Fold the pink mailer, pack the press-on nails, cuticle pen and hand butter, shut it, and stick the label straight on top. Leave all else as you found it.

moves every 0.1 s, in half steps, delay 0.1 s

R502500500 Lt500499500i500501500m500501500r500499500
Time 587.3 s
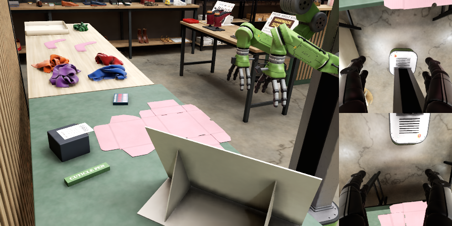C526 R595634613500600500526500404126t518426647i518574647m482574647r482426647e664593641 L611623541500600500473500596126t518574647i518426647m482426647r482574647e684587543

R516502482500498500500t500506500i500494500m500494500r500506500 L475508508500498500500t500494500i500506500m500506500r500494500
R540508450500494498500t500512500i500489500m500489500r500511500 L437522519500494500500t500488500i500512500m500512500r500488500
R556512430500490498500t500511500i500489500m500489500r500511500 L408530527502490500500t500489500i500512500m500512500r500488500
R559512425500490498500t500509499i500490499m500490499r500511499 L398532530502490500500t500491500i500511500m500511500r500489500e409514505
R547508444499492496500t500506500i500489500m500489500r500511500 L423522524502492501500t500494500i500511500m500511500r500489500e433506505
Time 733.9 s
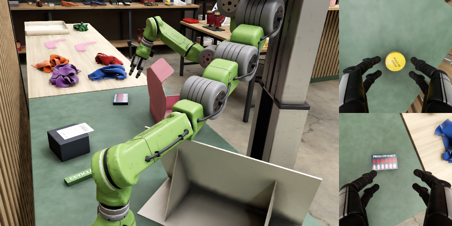C526 R463626623460591508496490599080t518452647i518548646m482548646r482452647e554596589 L475656361493600493429490431064t518540647i518460646m482459647r482541646e526577426

L503526503
hold
hold
Lt500497500i500503500m500503500r500497500
Lt500492500i500509500m500508500r500492500
Lt500488500i500512500m500512500r500488500
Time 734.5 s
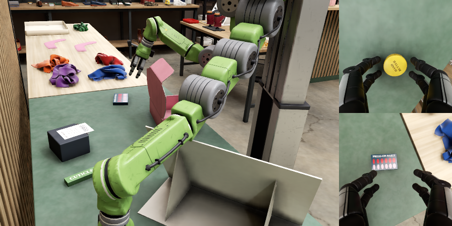C526 R463626623460591508496490599080t518452647i518548646m482548646r482452647e554596589 L475659361492599493429489431062t518539647i518461646m482461647r482539646e526577425

Lt500488500i500512500m500512500r500488500
Lt500498500i500501500m500502500r500498500
Lt500494498i500508498m500509498r500492498
Lt500488497i500516496m500516496r500485496
Lt500482494i500525492m500525492r500476492
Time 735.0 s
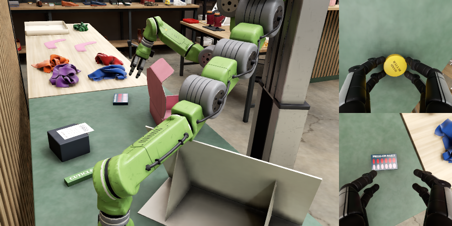C526 R463626623460591508496490599080t518452647i518548646m482548646r482452647e554596589 L475658361492599493429489431038t518527646i518473646m482473646r482527646e526577425

L505502505t500484495i500523493
L507490504t500489496i500519494m500519494r500481494
L505472503t500488496i500520493m500519493r500480493
L505448503t500492497i500513496m500512496r500486496
L504430501i500514496m500513496r500485496
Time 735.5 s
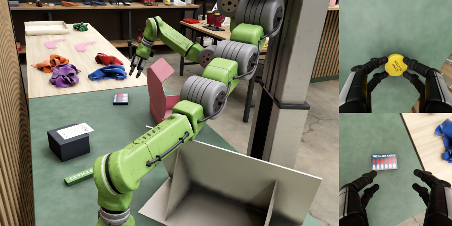C526 R463626623460591508496490599080t518452647i518548646m482548646r482452647e554596589 L475654362492599493429489431031t519523645i518476645m482477645r482525646e527579427

L502420501
L502422501t499490497i500516495m500515495r500482495
L503448503t499488496i500518494m500517494r500480493
Lr500479493
Lt499490497i500515496m500514496r500483495
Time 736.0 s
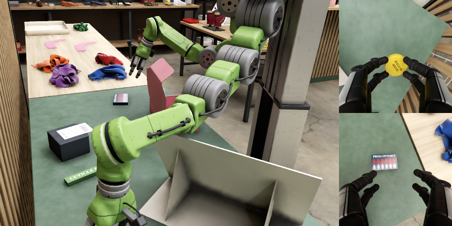C526 R463626623460591508496490599080t518452647i518548646m482548646r482452647e554596589 L475638362492599493429489431031t519523646i518477645m482477645r482526646e528577427

Lt499493498i500511497m500510497r500487496
hold
R502490501e498490500 L502488501e498490500
R502476501e498476500 L503472503i500510497e498474500
R503460503e498460500 L503456503e498458500
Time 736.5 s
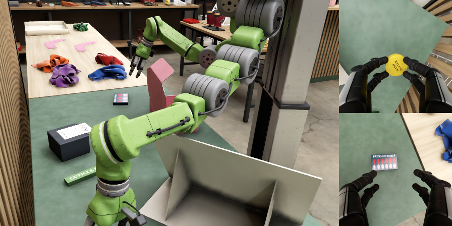C526 R463624623460591508496490599080t518452647i518548646m482548646r482452647e554593589 L475637361492599493429490431031t519524646i518477645m482477645r482526646e528574427

R503450503e496452501 L503446503e498452500
R502444501e496450501 L502440501e498450499
R500446502e496452501 L502444501e498450499
R500452502e496452501 L502450501e498450499
R502458501e500456500 L500456502e498454500
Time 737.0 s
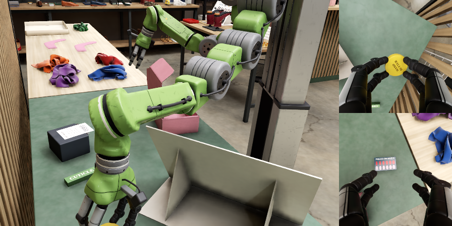C526 R463612623460591508496490599080t518452647i518548646m482548646r482452647e553583589 L475624362492599493428489431031t519524646i518477645m482477645r482526646e528564427

R502466501e502460500 L500464502e498458500
R503482503e502474500 L503480503e500472500
hold
R502500501
hold
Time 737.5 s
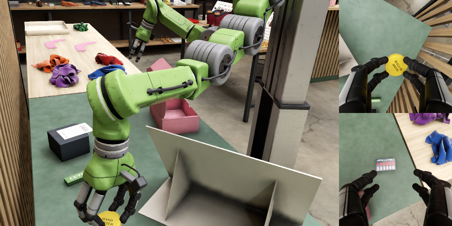C526 R463605623460591508496490599080t518452647i518548646m482548646r482452647e554575589 L475617362492599493429490431031t519524646i518477645m482477645r482526646e528556427

hold
R500504500496506499500t500499500i500501500m500501500r500499500 L481500533500502500500
R496510499493514497500t500493500i500507500m500506500r500493500 L461502564
R494514499493516497500m500507500 L455504580498504500500
R494514501491516498500 L455504580
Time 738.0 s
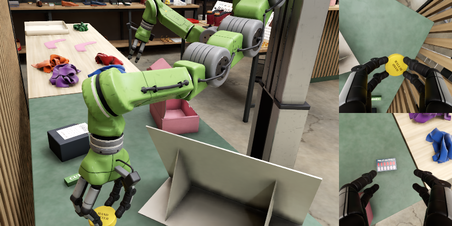C526 R462606622462592508502493600088t518448647i518552647m482551647r482449647e552575589 L470618370492599493428489432031t519524646i518477645m482477645r482526646e526560434

R496512499491518498500 L464504582500504500500
R495512497493518497500 L476500583500504500500
R495512497493516497500 L485500588502506501500i500511497
R496510499491516498500 L490498589502506501500t500491497i500513496m500512496r500485495
R496512499491516498500 L490498589502506500500t500489496i500515495m500514495r500483494
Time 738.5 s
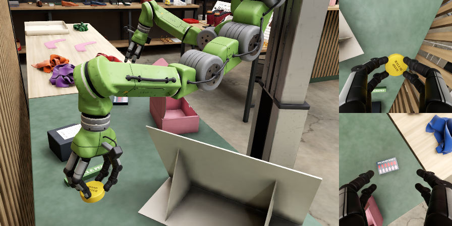C526 R460610622465594507518499598094t518445647i518555646m482555647r482445647e550575590 L461619392491599493425488435031t519524646i518477645m482477645r482526646e527568447

R495512497493516497500 L488498591500506500500i500516495m500515495r500482494
R495512497493516497500 L488498591500506500500
R495512497493518497500 L492500590502504500500r500481494
R495512497493518497500 L502500588502506500500
R495512497493516497500 L512502588502506500500
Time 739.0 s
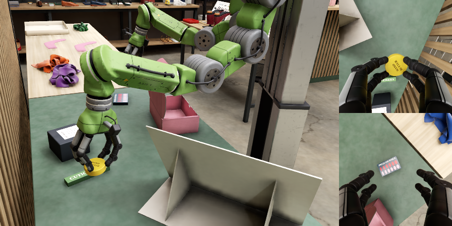C526 R458614621469595506533505594094t518445647i518555646m482555647r482445647e547576590 L458619416491599493422488439031t519524646i518477645m482477645r482526646e530574460

R495512497494516499500 L518502588500506500500
R495512497494516499500 L520502588500506500500
R495512497493518497500 L520502588502508500500
R493510497495518497500 L518502588502508500500
R495512497495516497500 L518502586502506500500
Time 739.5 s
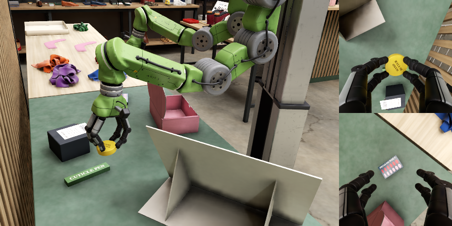C526 R456617620472596505548510587094t518445647i518555646m482555646r482445647e544576591 L463620440490599493418488444031t519524646i518477645m482477645r482526646e539580471

R495512497493516497500 L520502586502506500500
R495512495493518497500 L534504578500506500500
R495512495495518497500 L551506570500508500500
R495510497495516497500 L560506564502508500500
R495510497495516497500 L564506563502508500500
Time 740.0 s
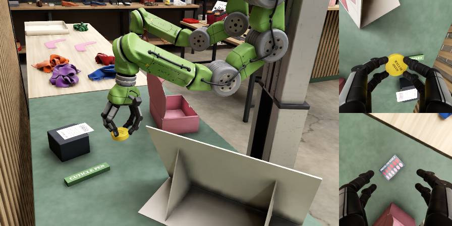C526 R454621619476597504562512578094t518445647i518555646m482555646r482445647e541576591 L471621461489599493415487449031t519524646i518477645m482477645r482526646e552584479

R495512495495518497500 L565506561500508500500
R495512495495518497500 L565506561500508500500
R495510497495516497500 L567508558502508500500
R495510497496516499500 L570510554502508500500
R495512495496518499500 L575510548500508498500
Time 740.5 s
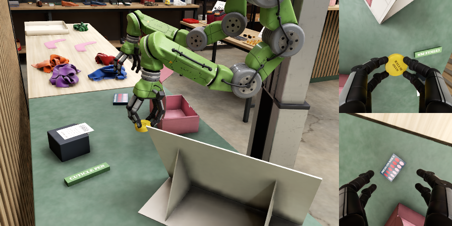C526 R453624618479598503574514566094t518445647i518555646m482555646r482445647e538576592 L489623478487599494412486455031t519524646i518477645m482477645r482526646e572586482

R495512495495518497500 L578510544500508498500
R493510496495518497500 L579512539502508500500
R495512495497518497500 L579512539502508500500
R495512495497516497500 L579512541500510500500
R495512495495516497500 L574512546500510500500
